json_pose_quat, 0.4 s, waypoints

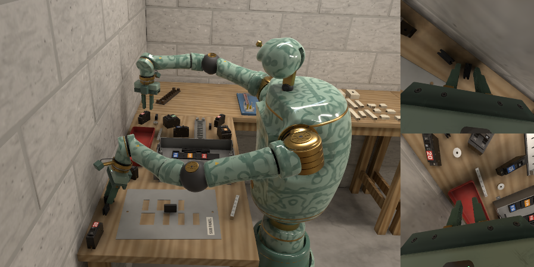R 606 -415 1013, 1 1 -100, -97 24 -1, 24. L 678 100 884, 35 15 -92, 41 -91 1, 31. Base. Camera 387 1053 1661, -2 -88 -47, -100 0 4
{"right": {"position": [0.606, -0.415, 1.013], "rotation": [0.005, -0.617, 0.787, 0.001], "gripper": 0.024}, "left": {"position": [0.678, 0.100, 0.884], "rotation": [0.036, -0.959, -0.205, -0.191], "gripper": 0.031}, "base": [0.000, 0.000, 0.000]}

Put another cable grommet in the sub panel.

{"left": {"position": [0.677, 0.100, 0.884], "gripper": 0.000}}
